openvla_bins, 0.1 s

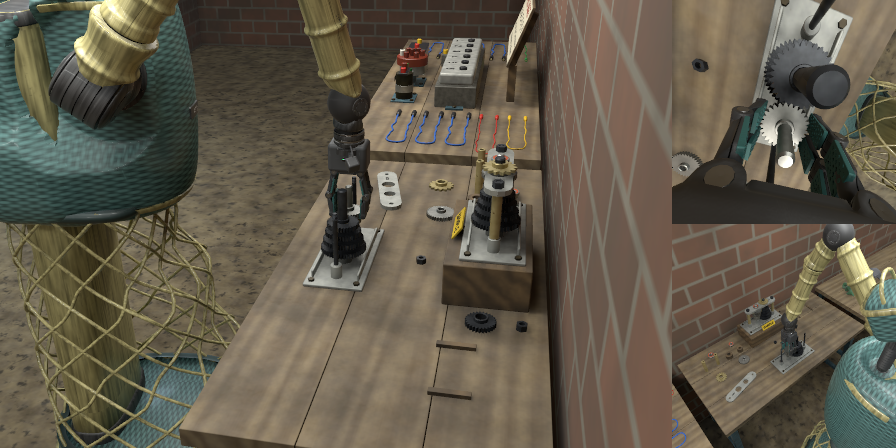R 29 -39 1599, 1 89 45, -98 -9 20, 53. Base. Camera 784, -3 -90 -44

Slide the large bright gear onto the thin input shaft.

128 128 128 128 128 128 150 128 128 128
